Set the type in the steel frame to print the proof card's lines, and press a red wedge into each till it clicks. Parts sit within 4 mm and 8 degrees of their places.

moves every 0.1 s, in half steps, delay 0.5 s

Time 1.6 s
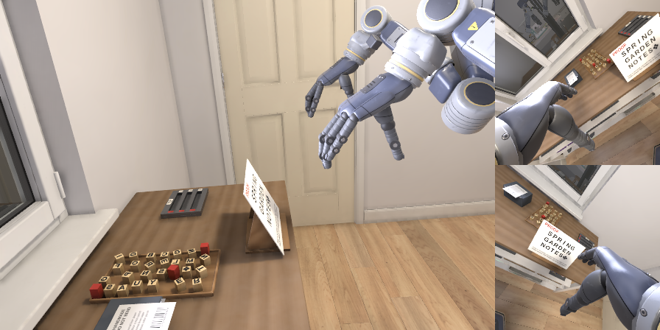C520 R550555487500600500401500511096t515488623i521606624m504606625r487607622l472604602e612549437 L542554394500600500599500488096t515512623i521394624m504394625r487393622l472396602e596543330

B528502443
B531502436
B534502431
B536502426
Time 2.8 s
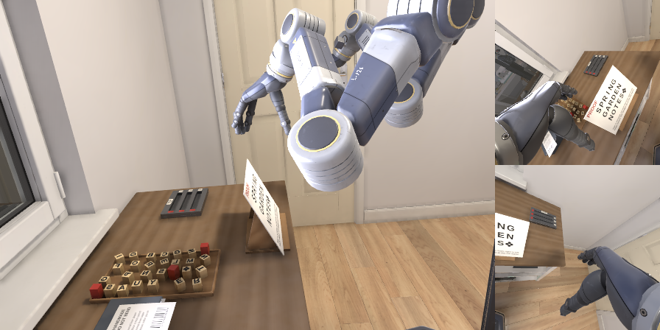C520 R555555539500600500420500560096t515488623i521606624m504606625r487607622l472604602e583549465 L501554463501600500580500440096t515512623i521394624m504394625r487393622l472396602e516543380

B529502440
B525502447
B521502455
B517501464
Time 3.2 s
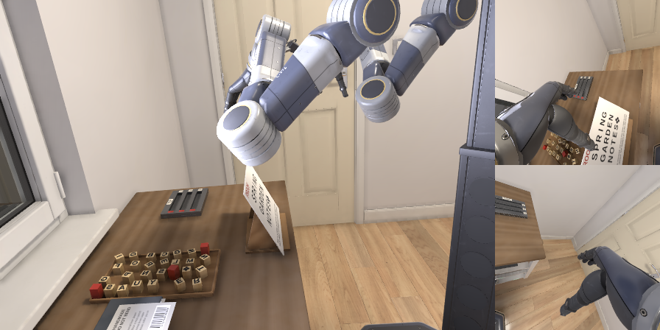C520 R565555560500600500436500576096t515488623i521606624m504606625r487607622l472604602e576549481 L496554498501600500564500423096t515512623i521394624m504394625r487393622l472396602e491543414

B513501473
B509501483
hold
hold
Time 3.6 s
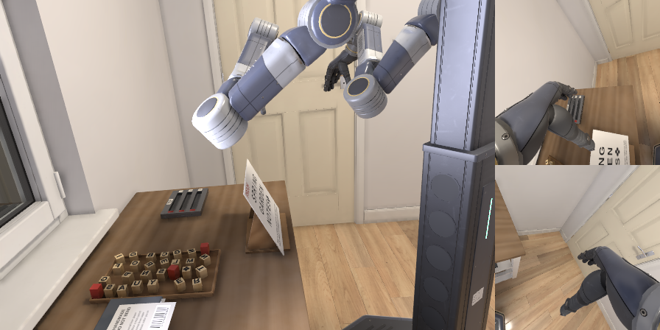C520 R575555572500600500448500585096t515488623i521606624m504606625r487607622l472604602e574549491 L497554521500600500552499415096t515512623i521394624m504394625r487393622l472396602e480543435

hold
hold
hold
hold
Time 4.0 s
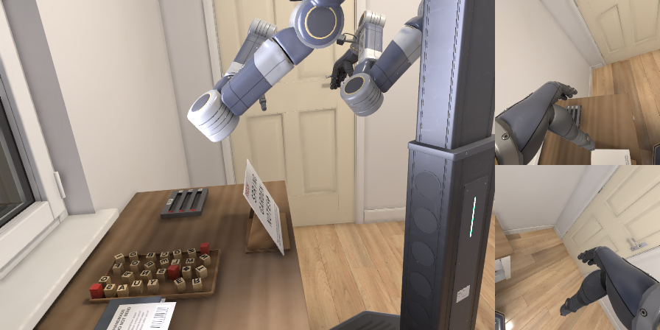C520 R580555577500600500454500589096t515488623i521606624m504606625r487607622l472604602e573549497 L498554532500600500546500411096t515512623i521394624m504394625r487393622l472396602e475543450

hold
Li498500500m500512501r500507501l500501501
Li496500500m500543488r500533498l502518507
Li495500500m501558464r502561474l505549500
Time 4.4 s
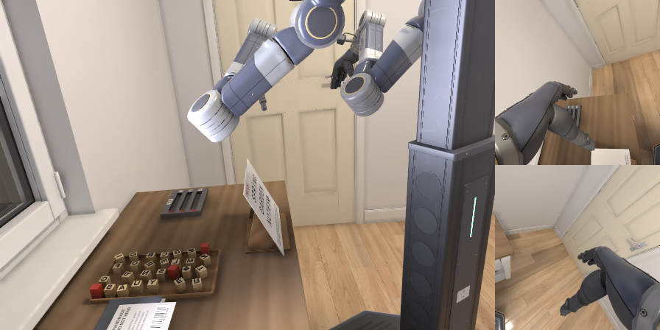C520 R580555576500600500454500589096t515488623i521606624m504606625r487607622l472604602e573549498 L498554531500600500546500411096t515512623i521394624m504394625r487393622l472396602e475543451

Lm502542455r502553453l507562474
Li498500500m502518467r504528453l505541454
Ll503513460
Lm500502493r500501492l500500481
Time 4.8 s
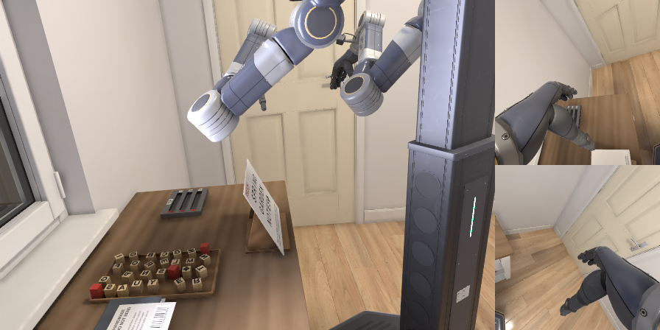C520 R580555577500600500454500589096t515488623i521606624m504606625r487607622l472604602e573549498 L498554532500600500546500411096t515512623i520394624m504402626r487399622l472397603e475543451

Lr500500495l500499494
Lm500500497 E506501
Lr500500498 E525504
Lr500500499l501500500 E554508
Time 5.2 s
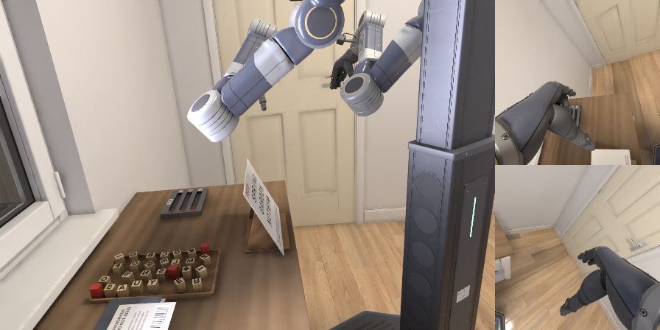C520 R580555577500600500454500589096t515488623i521606624m504606625r487607622l472604602e573549498 L498554531500600500546500411071t515512623i515395624m506456579r490460571l478462566e475543451

E587513
E616517
E637520
E648521
